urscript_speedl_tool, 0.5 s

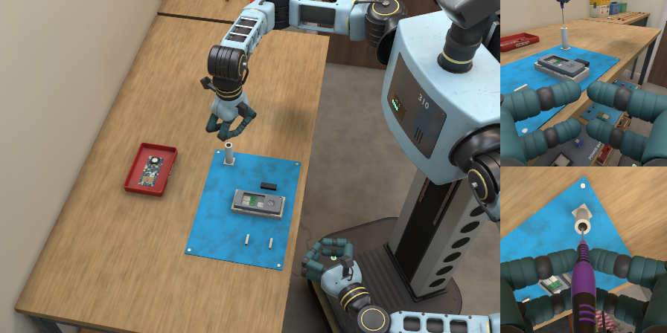R -42 1007 894, 3 100 -1, 70 -2 72, 3, tips 18 -10 107, 19 9 107, -19 5 109, -19 -4 109. L 148 1059 616, -42 12 90, 91 0 42, 3, tips 19 10 109, 19 -10 109, -19 -10 109, -19 10 109. Base. Camera 1135, 0 79 62, 100 0 0

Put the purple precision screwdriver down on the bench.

speedl(in_tool([-0.001, 0.000, 0.081, 0.00, 0.00, 0.00]), a=5) # right
rq_move(255) # right
set_thumb([0.000, 0.000, 0.000]) # right
set_index([0.000, 0.000, 0.000]) # right
set_middle([0.000, 0.000, 0.000]) # right
set_ring([0.000, 0.000, 0.000]) # right
speedl(in_tool([0.000, 0.000, 0.000, 0.00, 0.00, 0.00]), a=5) # left
rq_move(248) # left
set_thumb([0.000, 0.000, 0.000]) # left
set_index([0.000, 0.000, 0.000]) # left
set_middle([0.000, 0.000, 0.000]) # left
set_ring([0.000, 0.000, 0.000]) # left
set_base([0.000, 0.000, 0.000])
